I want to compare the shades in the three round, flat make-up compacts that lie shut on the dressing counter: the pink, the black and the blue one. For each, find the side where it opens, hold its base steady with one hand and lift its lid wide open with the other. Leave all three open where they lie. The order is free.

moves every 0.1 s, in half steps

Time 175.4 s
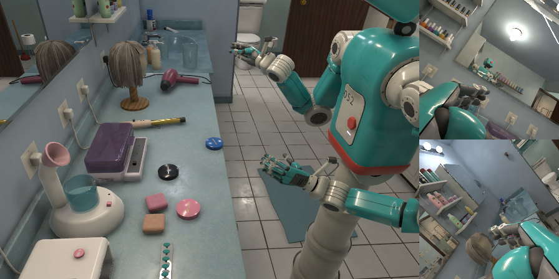C533 R521560469402488516516504599063t510492581i514569582m503570583r492570580l481569568e589602450 L545604391448485584578533554063t510508581i514431582m503430583r492430580l481431568e614598341

R503498499 L503500499
Rt500499500i500502500
Rt500495498i500507497m500504498r500502499
Rt500489494i500513493m500510495r500507496l500504498
Rt500486491i500515490m500512493r500512493l499508494
Rt498488491i500510492m500511492r500513492l498512489
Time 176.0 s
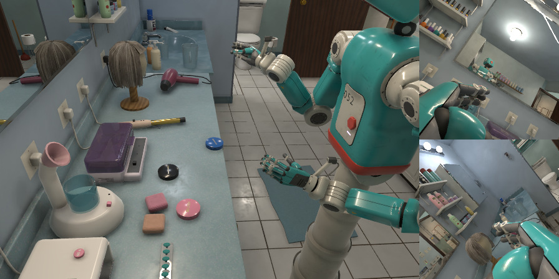C533 R521560469402488516516504599063t510482576i514580577m503579578r492577577l481572566e589602450 L545604391448486584578533554063t510508581i514431582m503430583r492430580l481431568e614598341

Ri500508493m500509493
Ri500505495m500506495r500507495l499506494
Ri500504496
Rl500503497
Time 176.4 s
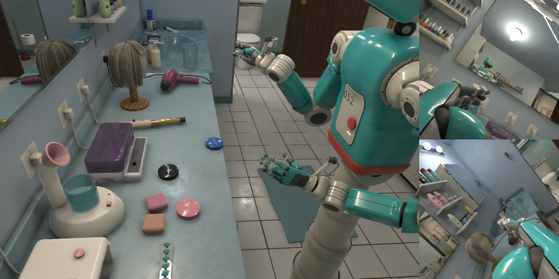C533 R521560469402488516516504599063t508475570i514586573m502588571r492588569l480581557e589602450 L545604391448486584578533554063t510508581i514431582m503430583r492430580l481431568e614598341

Ri500502497l500502497 Lt502499500i500499499
Ri500502497r500500499 Lt520486501i501494497m500495499r500499500
Ri500502497 Lt536467494i502483491m500488497r499492497l499498499
Ri500502497 Lt536449481i503479486m500479492r498487494l496494495
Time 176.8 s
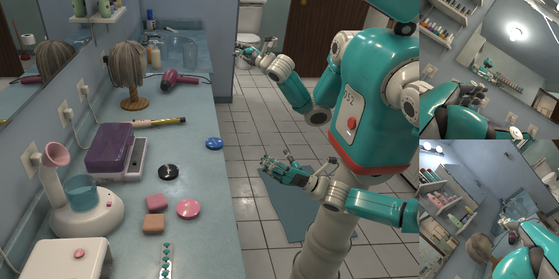C533 R521560469402488516516504599063t508475570i513586573m502588571r492588568l480582556e589602450 L545604391448486584578533554060t531494582i515423579m503425582r491427580l481431567e614598341

Ri500502497 Lt513443470i503483486m500478490r497479486l494490491
Ri500501497 Lt493456474m500484491r498486490l494490490
Li501495494m500491492r499492494
Lt490490494r500496497
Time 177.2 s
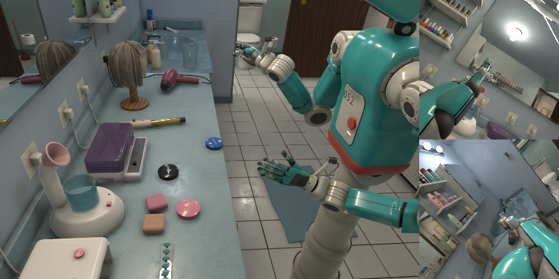C533 R521560469402488516516504599063t508475570i513587571m502588571r492588568l480582556e589602450 L545604391448486584578533554021t543436551i517408567m502401570r489408568l475421559e614598341

Lt495496498m500497497r500497497
R500490496504500506500t502504503i500496504m500495504r500495504l501497504 L499496497494502500500t496497499
R493472484510498517500 L493492495481506499500
R491454470515498528500i500496504m500495504r500495504 L490488492470508499500m500500499
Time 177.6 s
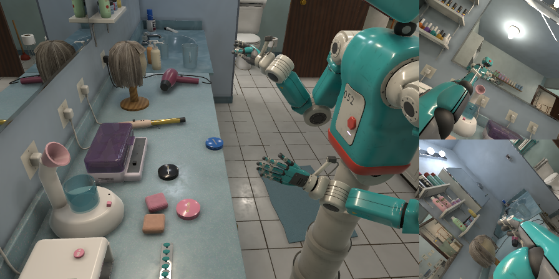C533 R521559468402484516516502599063t509477572i513585572m502585573r492586570l480580558e587602450 L544603391449489585578534552019t538432549i518407567m502398567r489405565l474420558e614598340

R490442461521496534500i500497502 L489486489467508497500
R491436453525492538500t500501501 L487486488465510496500
R494434446526490541500t500501501i500497502m500499501 L487486488464510498500m500499499
R498432436530486543500t500509505i500493503m500496501 L487488490464510498500
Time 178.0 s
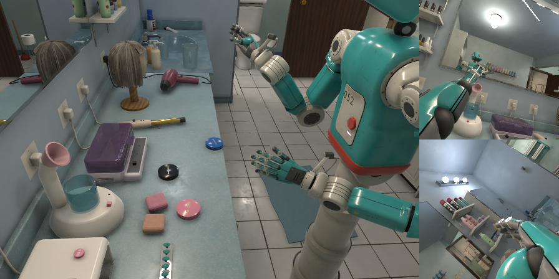C533 R518545458411455505512488599063t510480574i513581575m503582576r492582573l481579559e581601448 L541601389455514588582545535018t537431549i518407566m502400569r489405565l474420558e613595335

R502434425535482542500t500500501i501500500m500499500 L489488491464510498500
R504438415540478540500t500498499m500501499 L489486491465510496500m500499498
R507442408545476538500 L489486491467508497500
R508450400548474535500m500501500 L486486492466508499500
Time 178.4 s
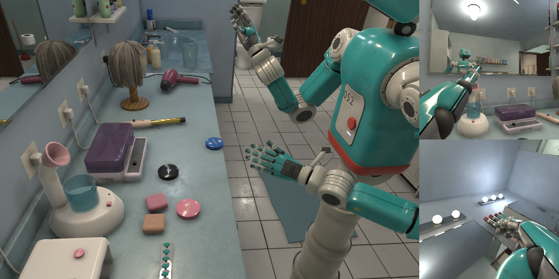C533 R518531439428435477504462593063t510481575i514581575m503581575r492582573l481579559e573598449 L538599387462537585585550517018t537431549i518407566m502399568r489405565l474420558e611594332

R512462392552470532500 L486488492464510498500m500499499
R509476387559468526500 L488488493465510496500
R506490384563468519500 L488486493465510496500
R504504385568470513500 L487486495464510498500m500499498
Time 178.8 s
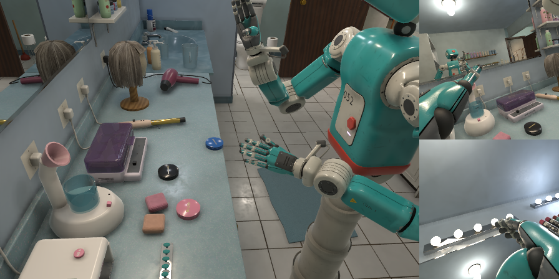C533 R519526415450441437496428570063t510480575i514581575m503582576r492582573l481579559e565592454 L535597385468558575586551497019t537431549i518407566m502399567r489405565l474420557e605593329

R498520389571474505500 L487488495464510498500
R490536397575478496500 L490488494465510496500i500500499
R483550409576484488500 L490488494465510496500m500499499
R475560423578490482500 L490488494465510496500
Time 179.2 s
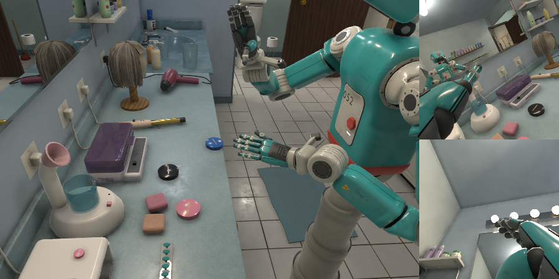C533 R517532394461478411487405529063t510480575i514581575m503581576r492582573l481579559e557584457 L532596383473574561586547481018t537431549i518407567m502400569r489405565l474420557e596591325

R468570440577496480500 L487488495464510498500i500497497
R465574460575504475500 L487488495464510498500m500499498
R460576482570512470500 L488488493467510497500i500498497
R457574500567518467500 L490488494467510497500
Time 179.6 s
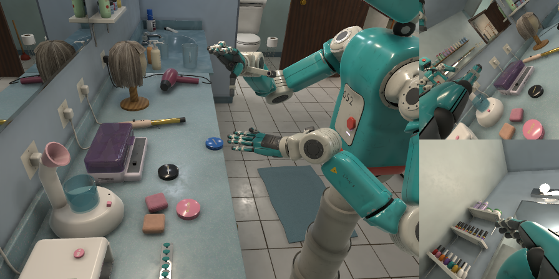C533 R508551383463540416467410472063t510480575i514581575m503581576r492582573l481579559e555583451 L529594381479589540585537461019t537431549i517406565m502399568r489405565l474420557e586587323

R458568518563522467500 L489488495464510498500m500499499
R461560532558526470500 L488488497464508498500i500500499
R466552542553528472500 L490490498467508497500i500500499
R471544549547530474500 L493492497475508498500m500499498
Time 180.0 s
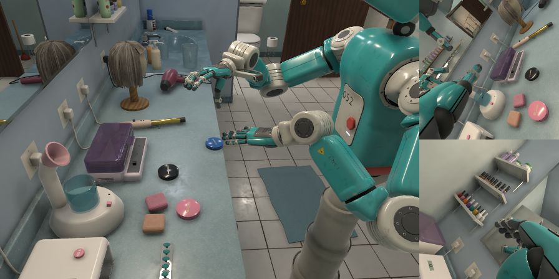C533 R499565389465578448441438447063t510480575i514581575m503581576r492582573l481579559e551578452 L526592379482597517582524448018t537431549i517408567m502398567r489405565l474420557e576583324

R477536551542530476500 L498494499487504499500i500497497
R481526551537528478500 L502498501
R487520549532526481500 Lm500499499
R493512538522520488500
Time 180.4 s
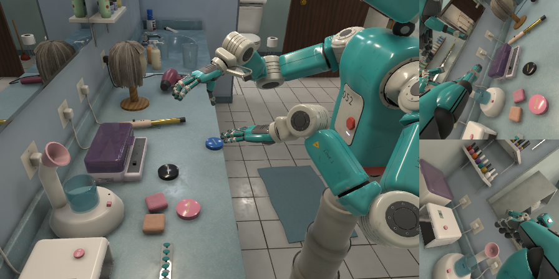C533 R495572400472593478422464448063t510480575i514581575m503581576r492582573l481579559e548573453 L525591379483598512581521445019t537431549i517405564m502399568r489405565l474420557e574582325

R499506519511512494500
R502500505 Lm500499498
hold
hold
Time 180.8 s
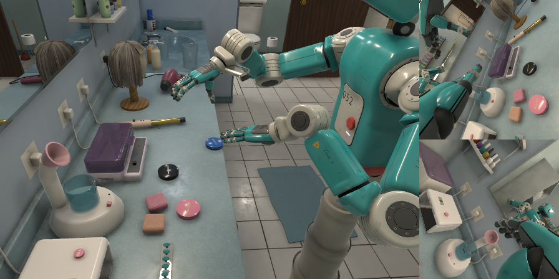C533 R494573403474595484418469451063t510480575i514581575m503581576r492582573l481579559e548572453 L525591379483598512581521446019t537431549i517405564m502399567r489405565l474420557e574582325

Lm500499499
hold
L504498502
R506498502 L506498502m500499499
hold
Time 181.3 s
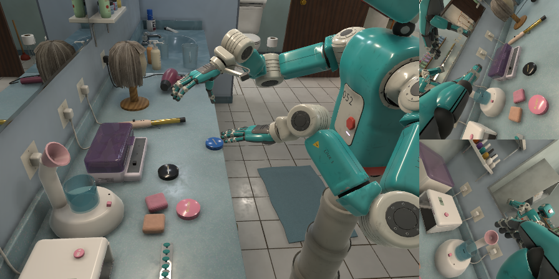C533 R495573403474595484418469451063t510480575i514581575m503581576r492582573l481579559e548572454 L525591379483598512581521446020t537431549i517405564m502398567r489405565l474420557e574582325

hold
hold
R503502499 L502500501
R503508499e499510493 L502506501e497508501
R504516502e499520493 L503516499e497518501
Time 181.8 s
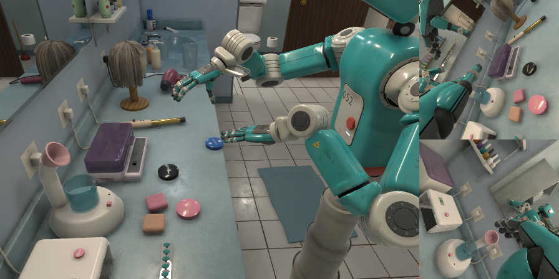C533 R495573403474595484418469451063t510480575i514581575m503581576r492582573l481579559e548572453 L526592379483598512581521446020t537431549i517405564m502398566r489405565l474420557e574583325

R504524502e498530495 L504526500e497528501
R502532501e498538495 L504534502e495536502
R502542501e498544495 L502542501e495542502
R504550502e500550496 L502548501e499546502
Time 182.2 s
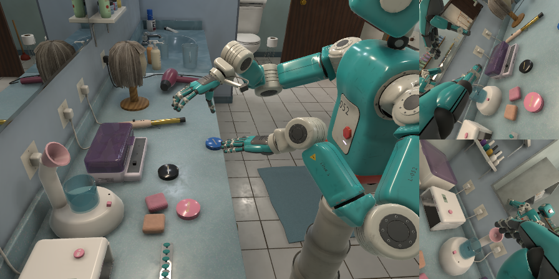C533 R495581403474595484418469451063t510480575i514581575m503581576r492582573l481579559e548580453 L526599379483598512581521446020t537431549i517405564m502398566r489405565l474420557e574590325

R504552502e502552496 L502554501e502548501
R504546500e499548497 L504548502e499546502
R503542499e497544497 L504542502e495544502
R502540501e495544496 L502540501e495544502
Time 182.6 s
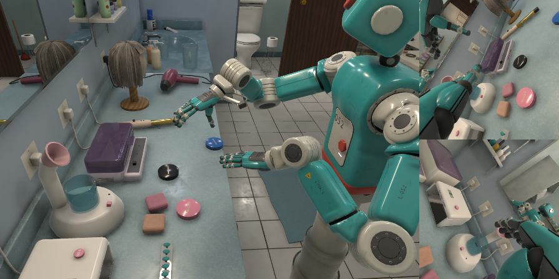C533 R495590403474595484418469451063t510480575i514581575m503581576r492582573l481579559e548591453 L526608379483598512581521446020t537431549i517405564m502398566r489405565l474420557e575600325

R502542501e497544497 L502542501e495544502
R504544502e497546497 L502542501e496544500
R504544502e497546497 L504544502e496544500
R504542502e495544496 L504542502e495544502
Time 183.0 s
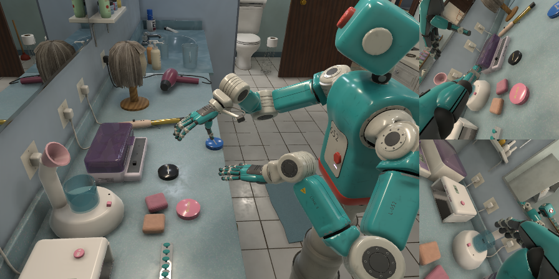C533 R495601403474595484418469451063t510480575i514581575m503581576r492582573l481579559e547601452 L526619379483598512581521446020t537431549i517405564m502398566r489405565l474420557e574609325

R502542501e497544497 L502542501e495544502
R502540501e495544496 L502540501e495544502
R504542502e496544498 L502542501e496544500
R504540502e494544498 L504540502e496544500
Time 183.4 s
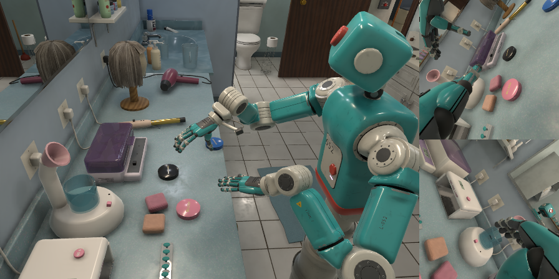C533 R495610403474595484418469451063t510480575i514581575m503581576r492582573l481579559e547610452 L525628379483598512581521446020t537431549i517405564m502398566r489405565l474420557e574619324

R504542502e495544496 L504542500e496544500
R502542501e495546496 L503544499e496546500
R502544501e495546496 L502544501e495546502
R502542501e494544498 L502542501e493544501
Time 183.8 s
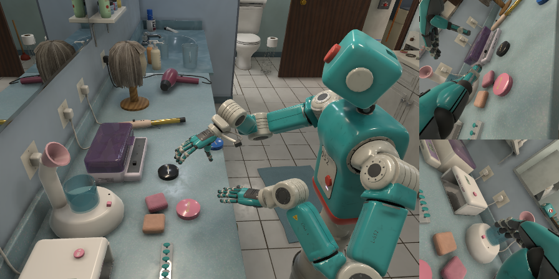C533 R495619403474595484418469451063t510480575i514581575m503581576r492582573l481579559e546620452 L526637379483598512581521446020t537431549i517405564m502398566r489405565l474420557e573628324

R504542502e496546498 L502542501e495544502
R504540502e495544496 L502542501e495544502
R504540502e495544496 L504540502e495544502
R502542501e494544498 L504540502e494544500
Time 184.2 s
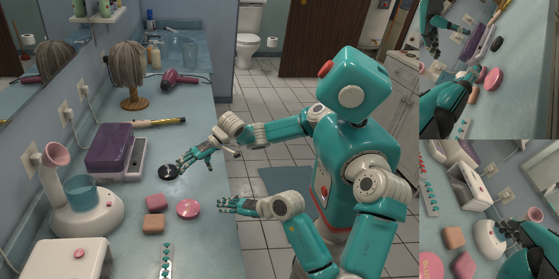C533 R495628403474595484418469451063t510480575i514581575m503581576r492582573l481579559e546630452 L526646379483598512581521446020t537431549i517405564m502398566r489405565l474420557e573638324

R503542499e494546498 L502542501e494544500
R502540501e495546496 L502542501e493544501
R504534502e493542495 L502536501e491544501
R504528502e491538496 L502526501e487540501
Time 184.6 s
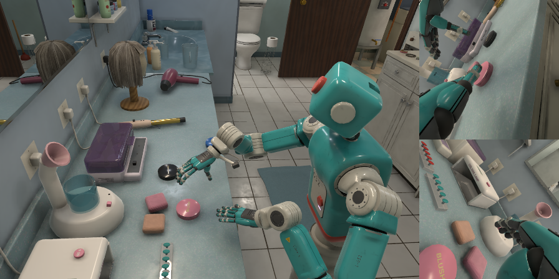C533 R495636403474595484418469451063t510480575i514581575m503581576r492582573l481579559e545640452 L526655379483598512581521446020t537431549i517405564m502398566r489405565l474420557e572647324

R504518500e493526497 L503518499e491528501
Re497512497
L504502502
hold
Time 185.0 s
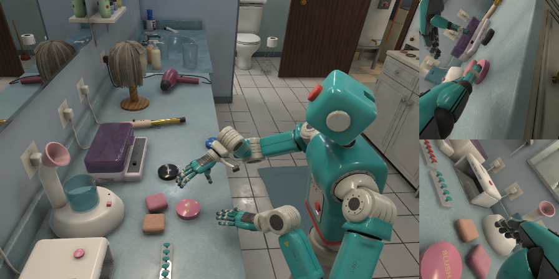C533 R495638403474595484418469451063t510480575i514581575m503581576r492582573l481579559e544643452 L526657379483598512581521446020t537431549i517405564m502398566r489405565l474420557e571650324

hold
R500506500501500498500
R488522497506498491500
R477542493511498485500
